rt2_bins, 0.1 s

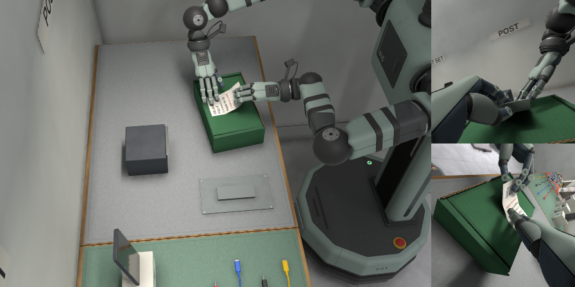R 616 -118 867, 3 -12 -99, -15 98 -13, 27, tips 47 87 63, 22 121 81, 3 132 81, -15 122 82. L 529 -30 903, 73 -38 -57, -68 -43 -59, 2, tips 12 -34 103, 18 -46 105, 3 -52 104, -10 -55 102. Base. Camera 717 939 1935, -8 -61 -79, -99 12 1

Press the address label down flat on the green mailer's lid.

0 128 128 128 128 128 128 219 128 128 128 128 128 128 128 127 128 128 128 128 128 128 128 128 128 128 171 128 134 128 128 124 128 128 124 128 128 125 128 128 128 128
